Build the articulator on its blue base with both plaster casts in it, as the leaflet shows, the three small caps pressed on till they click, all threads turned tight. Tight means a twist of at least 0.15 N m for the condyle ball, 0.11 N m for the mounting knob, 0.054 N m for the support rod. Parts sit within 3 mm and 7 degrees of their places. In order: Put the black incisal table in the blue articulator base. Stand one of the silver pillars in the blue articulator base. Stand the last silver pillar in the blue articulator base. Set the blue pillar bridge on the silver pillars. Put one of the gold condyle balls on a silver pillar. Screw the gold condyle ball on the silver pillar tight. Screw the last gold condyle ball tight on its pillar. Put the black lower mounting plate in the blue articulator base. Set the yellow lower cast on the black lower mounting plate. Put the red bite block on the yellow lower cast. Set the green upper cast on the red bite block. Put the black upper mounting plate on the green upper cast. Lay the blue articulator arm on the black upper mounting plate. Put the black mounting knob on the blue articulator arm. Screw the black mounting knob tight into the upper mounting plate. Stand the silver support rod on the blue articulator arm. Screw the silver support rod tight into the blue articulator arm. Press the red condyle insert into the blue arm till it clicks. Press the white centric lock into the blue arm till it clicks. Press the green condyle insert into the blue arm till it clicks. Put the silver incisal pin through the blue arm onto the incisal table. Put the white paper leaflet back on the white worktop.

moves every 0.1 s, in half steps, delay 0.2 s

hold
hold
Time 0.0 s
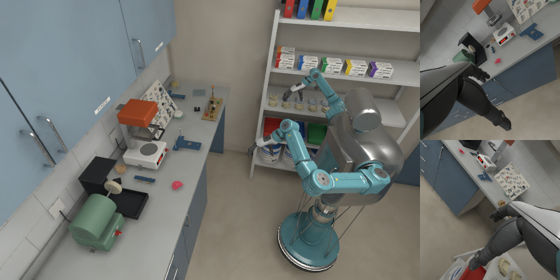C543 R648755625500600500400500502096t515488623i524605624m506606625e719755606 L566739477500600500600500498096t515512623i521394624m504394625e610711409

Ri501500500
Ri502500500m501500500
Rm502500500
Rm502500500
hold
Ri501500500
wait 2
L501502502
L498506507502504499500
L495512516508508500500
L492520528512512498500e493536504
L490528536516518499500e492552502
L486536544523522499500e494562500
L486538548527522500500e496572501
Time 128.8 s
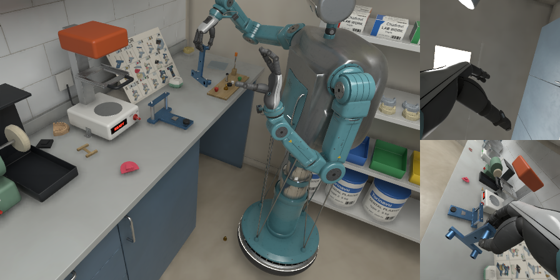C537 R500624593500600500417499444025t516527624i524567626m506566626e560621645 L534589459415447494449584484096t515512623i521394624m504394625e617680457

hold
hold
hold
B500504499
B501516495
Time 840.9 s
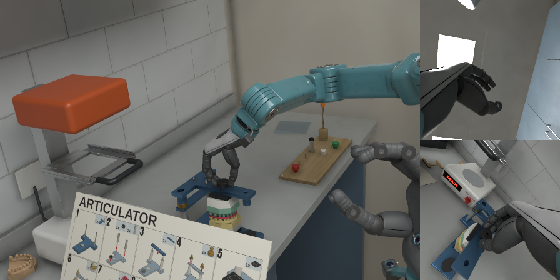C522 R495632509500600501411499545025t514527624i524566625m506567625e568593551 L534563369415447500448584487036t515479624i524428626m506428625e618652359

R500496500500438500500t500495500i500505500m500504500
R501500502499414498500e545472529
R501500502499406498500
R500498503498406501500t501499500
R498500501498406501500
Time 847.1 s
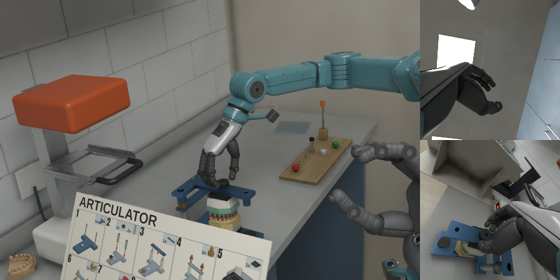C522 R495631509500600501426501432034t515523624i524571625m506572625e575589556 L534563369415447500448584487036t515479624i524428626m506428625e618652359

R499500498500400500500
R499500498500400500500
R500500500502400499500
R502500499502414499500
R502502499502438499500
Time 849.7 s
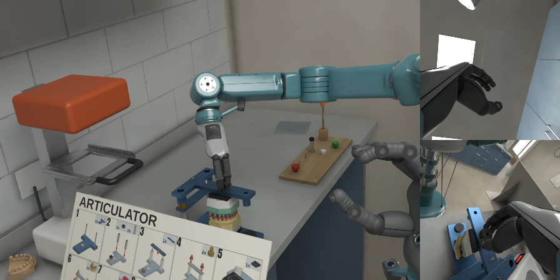C522 R495633509500600501488501401022t515528624i524565625m507565625e565591549 L534563369415447500448584487036t515479624i524428626m506428625e618652358

R503504500498596501500
R501504502498594501500
R500504500498592501500
R502504499500590500500
R502504499500592500500
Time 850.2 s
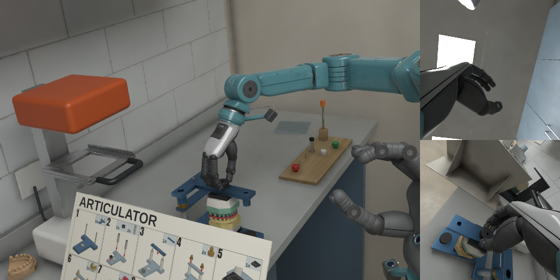C522 R495633509500600501416500446022t514528624i524565625m507565625e578588558 L534563369415447500448584487036t515479624i524428626m506428625e618652359

R499504498500596500500e473510487
R500504500500598500500
R500504500501594502500
R500502500501564502500
R500502500500528500500
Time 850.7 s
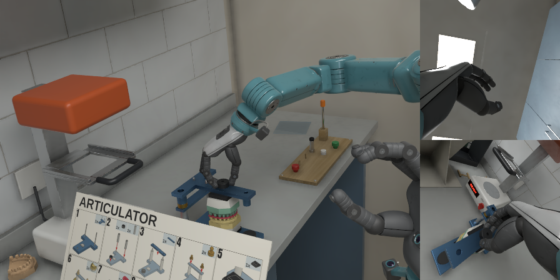C522 R495633509500600500404500530022t514528624i524565625m507565625e570591553 L534563369415447500448584487036t515479624i524428626m506428625e618652359

Rt503511498
hold
Rt502510498i500495499m499496499
R500500500t500504499i500498500m500498500
R500498500502498499500t499500500i499500500m500501500
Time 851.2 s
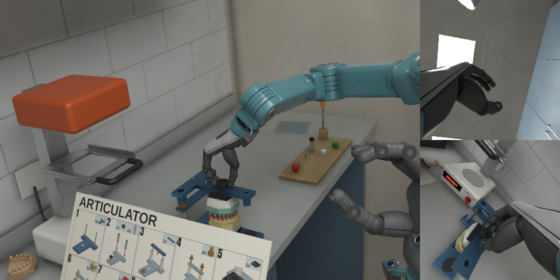C522 R495633509500600500413500548022t515528625i524565625m507565625e567592551 L534563369415447500448584487036t515479624i524428626m506428625e618652359

R500496500500494500500t499499500i499501500
R500496500500488500500t500498500i500502500m500502500
R500494500501478502500t500498500i500502500m500502500
R500494500500468500500t500496500i500504500m500504500
R500496500499444498500m500504500
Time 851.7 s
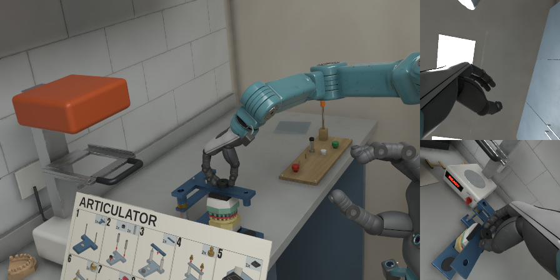C522 R495632509500600500409500542026t514526625i524567626m506567625e569591552 L534563369415447500448584487036t515479624i524428626m506428625e618652359

R500498500500418500500
R501500502500406500500t501499500i500501500
R500500503498404501500
R498500501498406501500
R498500501498410501500
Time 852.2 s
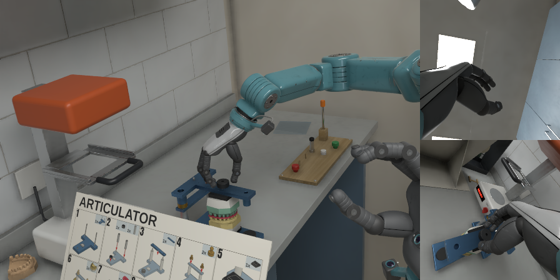C522 R495631509501600501402501478034t515522625i524571626m506572625e578587558 L534563369415447500448584487036t515479624i524428626m506428625e618652359

R498500501499408498500e470504485
R498498501500404500500
R499498498500400500500
R499500498500400500500
R499500498500400500500
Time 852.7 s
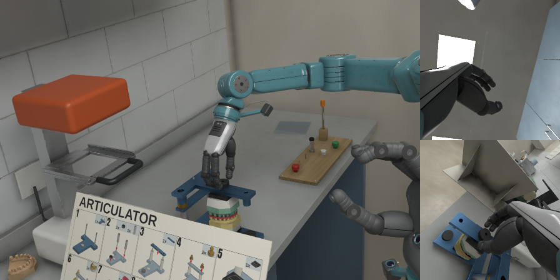C522 R495631510500600500454500411034t515522625i524571626m506572625e569590552 L534563369415447500448584487036t515479624i524428626m506428625e618652359

R500500500502400499500
R502502499502414499500
R502502499502438499500
R500504500503462500500
R500504500503480500500
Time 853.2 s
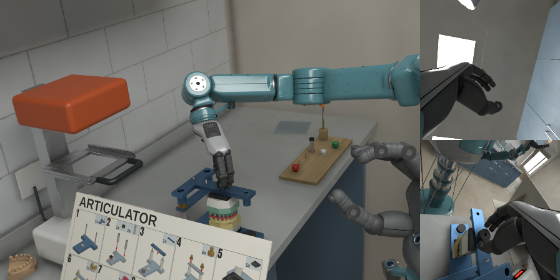C522 R495631509500600499537499407034t515522625i524571626m506572625e550590536 L534563369415447500448584487036t515479624i524428626m506428625e618652359

R501504502502490499500
hold
hold
hold
R500502500t500506500i500494500m500495500
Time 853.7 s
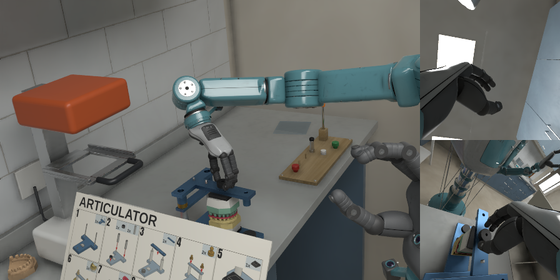C522 R495632509500600500550500414034t515522625i524571626m506572625e548589533 L534563369415447500448584487036t515479624i524428626m506428625e618652359

R499502498503502500500
R499502498t500506500i500494500m500495500
R500502500t500502499i500499499m500499499
R500502500500504500500t500506498i500497499m500499499
R500504500500506500500t501510498i499496499m500497499
R500504500500510500500t501511498i499495499
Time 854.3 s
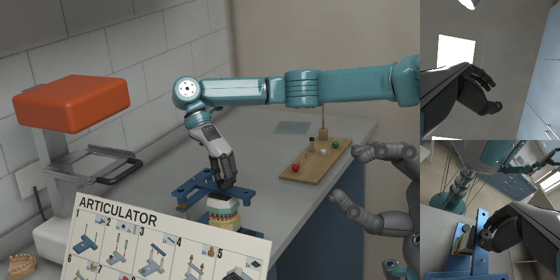C522 R495633509500600501549501413025t515526625i524566625m506566625e549590533 L534563369415447500448584487036t515479624i524428626m506428625e618652359

R500504500500520500500i499494499m500496499e517500520
R500506500500550500500
R500506500500580500500
R501504502498594501500
R501504502498596501500
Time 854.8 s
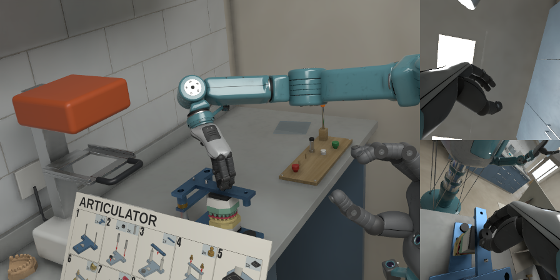C522 R495633509500600502523501403022t514528624i524565626m507565625e556591542 L534563369415447500448584487036t515479624i524428626m506428625e618652358

R500504500498596501500e578488557
R502504499498596501500
R502504499498596501500t505510498
R502504499498594501500
R502504499498592501500
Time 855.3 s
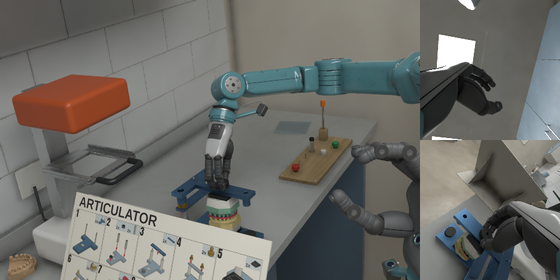C522 R495633510500600502439501421021t511529624i524565626m507565625e575588556 L534563369415447500448584487036t515479624i524428626m506428625e618652358

R500504497498592501500t508509498
R500504497498594501500t510509498m499495498
R500504497500596503500
R500504497501598502500
R501502502501596502500e446520465
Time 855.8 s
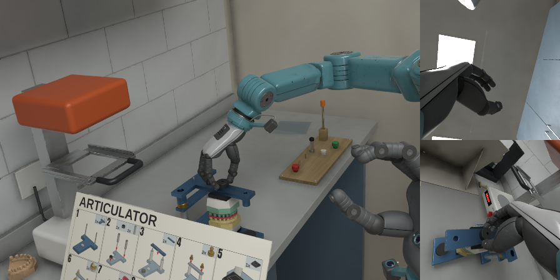C522 R495633509500600500400500494022t511529624i524565626m506567625e575589556 L534563369415447500448584487036t515479624i524428626m506428625e618652359

R501502504501568502500
Rt501508498m500491497
R502500503502506499500
hold
Rt500508498
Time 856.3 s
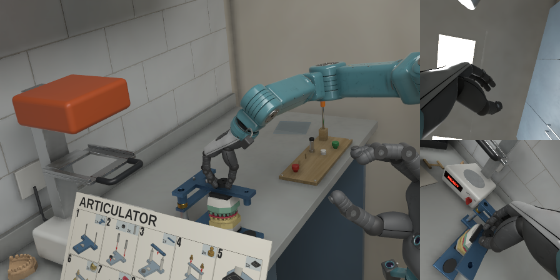C522 R495633509499600500412499548019t518531624i523562625m506567625e567592551 L534563369415447500448584487036t515479624i524428626m506428625e618652359

Rt500507498m499493498
R502500503t500503499i500499499m500497499
R502496503t500499500i500501500m500501500
R502494503500494500500t500499500
R501494502500488500500t500498500i500502500m500502500
R501494502500478500500t500498500i500502500m500502500
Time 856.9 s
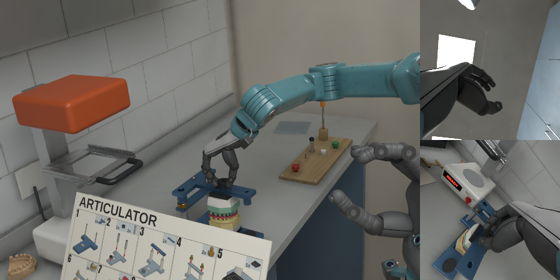C522 R495633509500600501412499547022t518529624i524564625m506569625e567592551 L534563369415447500448584487036t515479624i524428626m506428625e618652359

R501494502500468500500t500495500i500505500m500504500
R500496500499444498500t499495500i500507500m500503500
R500498500500418497500t498496500i500505500m500501500
R501500502500406500500
R498500501498404501500t498498500
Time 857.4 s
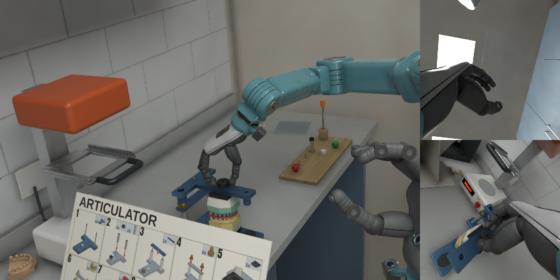C522 R495632509501600501400501505033t517523624i524571625m506572625e574588556 L534563369415447500448584487036t515479624i524428626m506428625e618652359

R498500501497406500500
R498498501499408498500
R498498501500408500500
R498500501500404500500
R499500498500400500500e436512462
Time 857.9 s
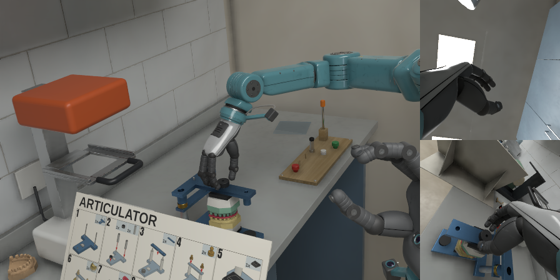C522 R495631509500600501432501427035t515522624i524571625m506572625e575588556 L534563369415447500448584487036t515479624i524428626m506428625e618652359

R499500498500400500500
R499500498500400500500
R500500500502400499500
R500500500502414499500
R502502499502438499500
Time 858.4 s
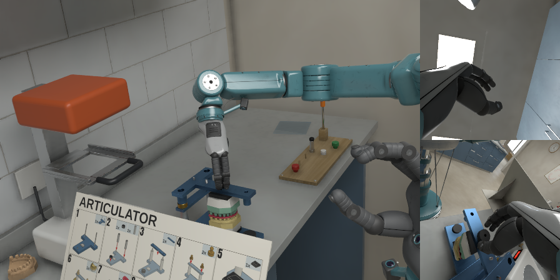C522 R495631509499600500518500402035t515522624i524571625m506572625e556591542 L534563369415447500448584487036t515479624i524428626m506428625e618652359

R502504499503462498500
R500506500503480498500
R498504501503490500500
hold
hold
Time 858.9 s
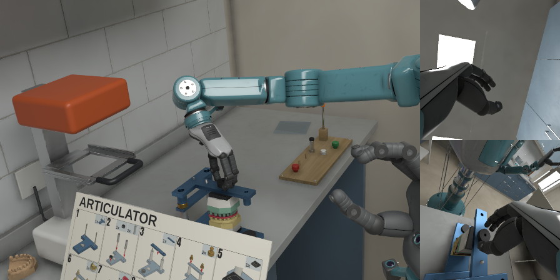C522 R495632509500600500550500413035t515522624i524571625m506572625e548589533 L534563369415447500448584487036t515479624i524428626m506428625e618652359

hold
R501504502t500505500i500496500m500495500
R500504503499502498500
R500504503i500496500m500495500
R501502502t500498500i500496500m500495500
Rt500499500i500498500m500499500
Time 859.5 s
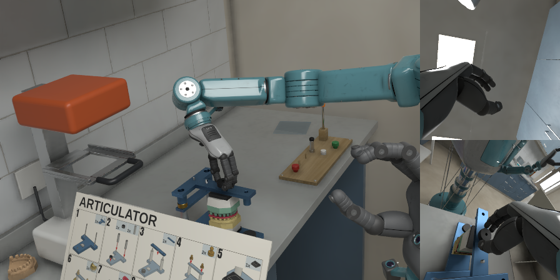C522 R495633510500600500549500413028t515525624i524568625m506568625e548589533 L534563369415447500448584487036t515479624i524428626m506428625e618652359

R500500500500502500500t500504499m500499499
Rt501512498i499496499m500496498
R500500500500502500500t501517496i499494498m500493497
R500500500500508500500t501512497m500495498
R500500500500518500500t501512497i499494498m499494498
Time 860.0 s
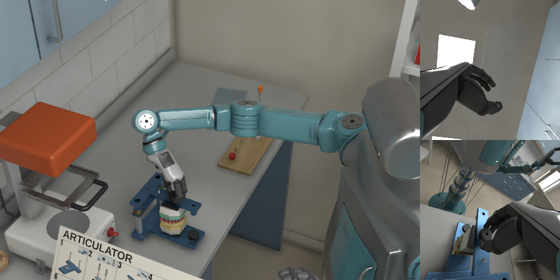C538 R475786553500600500559500419022t515527624i524565625m506564625e525743582 L530716418416447490450584481036t515479624i524428626m506428625e614805417

R500502500500528500500e518500529
R500502500500534500500t503514496i499493498m500493498
R501502502500538500500t505516495m500492497
R501502502500540500500t506517496i499493498
R501502502500540500500m499491497
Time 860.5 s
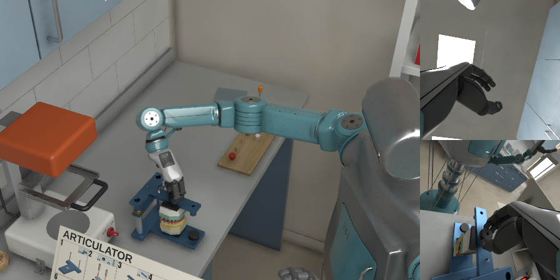C538 R475786552500600501539500408022t512528624i524564625m507565625e530743589 L530716417416447490450584481036t515479624i524428626m506428625e614805417

R500504500500538500500t508516496
R498504501498538501500
R497504504498540501500i499495499m499489496
R497502504500540500500
R496502502500540500500
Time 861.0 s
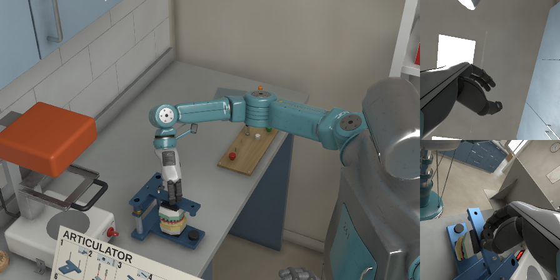C538 R475786552500600500505500400020t512529624i524562624m507566625e538745598 L530716417416447490450584481036t515479624i524428626m506428625e614805417

R496504505500542500500t509516496m499487496
R497502504500542500500
R497502504501542502500t511516495
R496504505501538502500
R496502505500524500500t512515496m499487495
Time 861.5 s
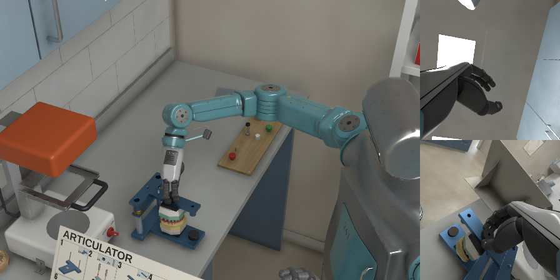C538 R476786552500600500469500405020t510529624i525562624m506567626e545743605 L530716417416447490450584481036t515479624i524428626m506428625e614805417

R496502505
Rt513515496
hold
Rt510511497i498497499m500490496
Rt503504500i499499500m500496499
Rt500499500i500501500m500501500
Rt500499500m500501500
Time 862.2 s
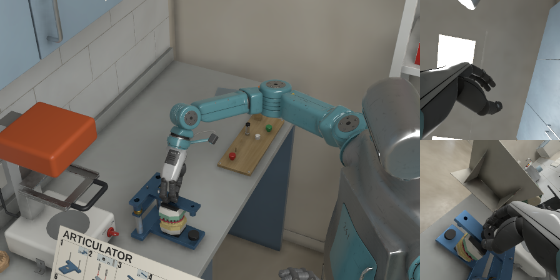C538 R476786552500600499457500410020t511529623i525562625m506567626e547743606 L530716417416447490450584481036t515479624i524428626m506428625e614805417

Rt501498500i500503500m500501500
Rt501498500i500503500m500502500
Rt501494500i500507500m500505500
Rt502492500i500510500m500506499
Rt503494500i499510500m501504499
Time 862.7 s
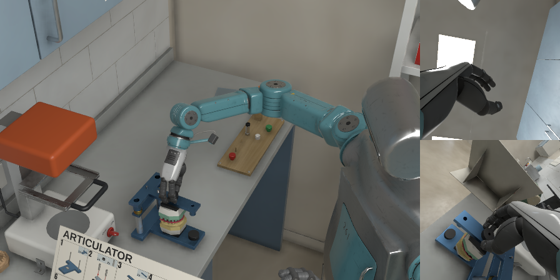C538 R475787553500600500456500410027t511526624i525566625m506570626e547743606 L530716417416447490450584481036t515479624i524428626m506428625e614805417

Rt503497501i499505501
R500498500i499500500
R500480500i499499500
R500460500t501500500e496484500
R500446500e496478500
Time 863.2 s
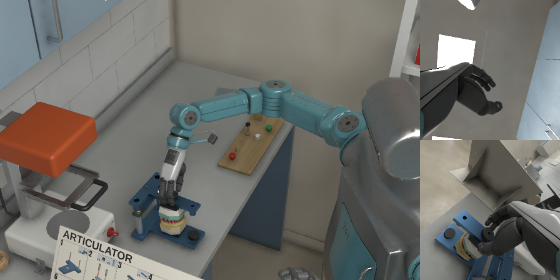C538 R475786553500600500456500410041t514519625i524575625m507575625e547742606 L530716417416447490450584481036t515479624i524428626m506428625e614805417

R500446500m500499500
R500464500
hold
hold
hold
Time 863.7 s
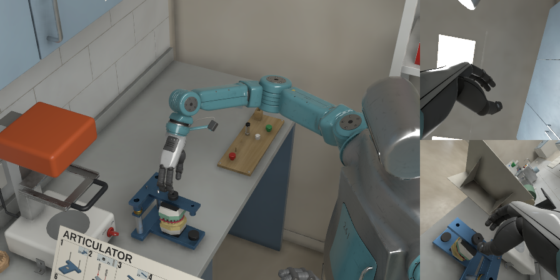C538 R475775553500600500456500410041t515519625i524575625m507575625e546739606 L530716417416447490450584481036t515479624i524428626m506428625e615805417

hold
R500500500502502499500
R498498501
R496496502501504502500
R494494506502506504500e500508500
R491494509502508504500e499514498
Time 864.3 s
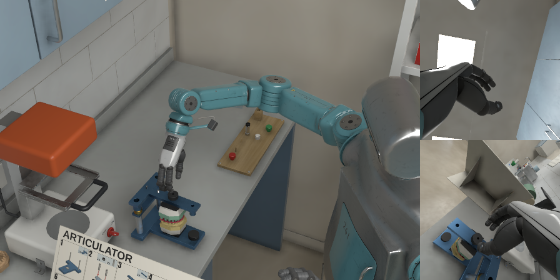C538 R475774553501600501454501411041t515519625i524575625m507574625e546739606 L530716417416447490450584481036t515479624i524428626m506428625e615805417

R488492511502510504500e498516496
R486490517505512504500e501514497
R487488521505516504500e504518498
R485488527503520505500e503524496
R483488532503524505500e505526497
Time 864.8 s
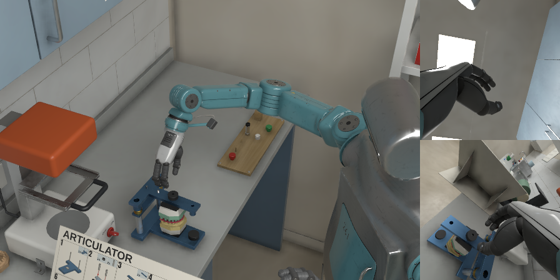C538 R472772556497600503446501416041t515519625i524575625m507574625e546743605 L530716417416447490450584481036t515479624i524428626m506428625e614805417

R484488541503528505500e505526497
R484486550501532506500e508528498
R487488560501536506500e511530499
R491490571500540504500e513530499
R497492582499544503500e518532499
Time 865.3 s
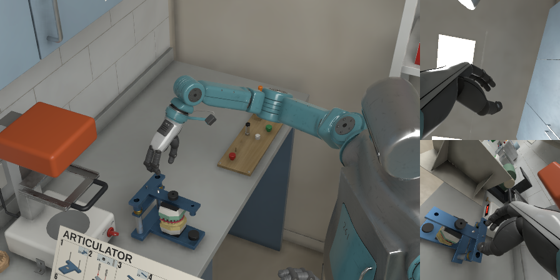C538 R467769567493600506426499432041t515519625i524575625m507574625e548750605 L530716417416447490450584481036t515479624i524428626m506428625e615805417

R503496592497550504500e521534500
R513498602496554502500e526534502
R525502612496558502500e529534502
R534506620496560500500e531532503
R545510623495562498500e533532502
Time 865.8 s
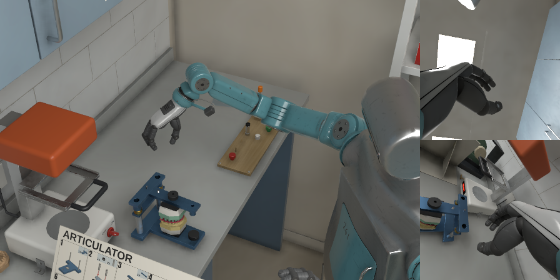C538 R468767592493600506404495472041t515519625i524575625m507574625e554759605 L530716417416447490450584481036t515479624i524428626m506428625e615805417

R560512625496564497500e536528503
R571514625496566497500e539526504
R584516623496566497500e541524505
R592516616496564497500e541522505
R598514608496562497500
